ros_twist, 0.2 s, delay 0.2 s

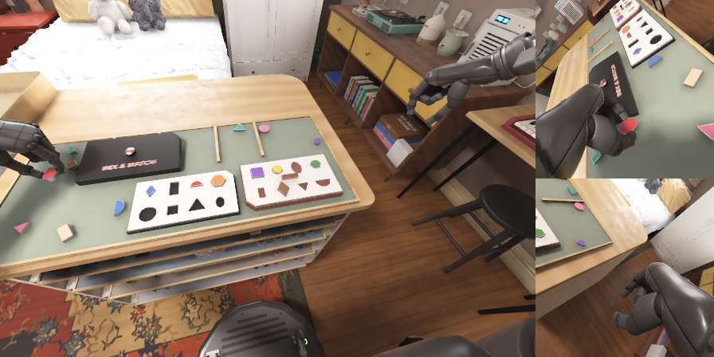R 467 -468 144, 0 0 -100, 91 42 -1, 16, tips 15 25 124, 15 69 126, 6 43 74, -10 40 66, -21 39 60. L 522 378 61, 0 0 -100, -12 99 0, 11, tips 15 -29 124, 15 -64 125, 7 -44 67, -10 -40 59, -21 -40 54. Base. Camera 151 -18 418, 58 -16 -80, -22 -98 4

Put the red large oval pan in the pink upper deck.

right_twist: {linear: {x: 0.001, y: -0.002, z: -0.001}, angular: {x: 0.00, y: 0.00, z: 0.00}}
right_gripper: {position: 0.016}
right_thumb: {thumb_x: 0.000, thumb_y: 0.000, thumb_z: 0.000}
right_index: {index_x: 0.000, index_y: 0.000, index_z: 0.000}
right_middle: {middle_x: 0.000, middle_y: 0.000, middle_z: 0.000}
right_ring: {ring_x: 0.000, ring_y: 0.000, ring_z: 0.000}
right_little: {little_x: 0.000, little_y: 0.000, little_z: 0.000}
left_twist: {linear: {x: -0.031, y: -0.275, z: 0.005}, angular: {x: 0.00, y: 0.00, z: 0.00}}
left_gripper: {position: 0.000}
left_thumb: {thumb_x: 0.000, thumb_y: 0.000, thumb_z: 0.000}
left_index: {index_x: 0.000, index_y: 0.000, index_z: 0.000}
left_middle: {middle_x: 0.000, middle_y: 0.000, middle_z: -0.014}
left_ring: {ring_x: -0.005, ring_y: -0.003, ring_z: -0.002}
left_little: {little_x: -0.002, little_y: -0.005, little_z: -0.007}
cmd_vel: {linear: {x: 0.000, y: 0.000}, angular: {z: 0.00}}
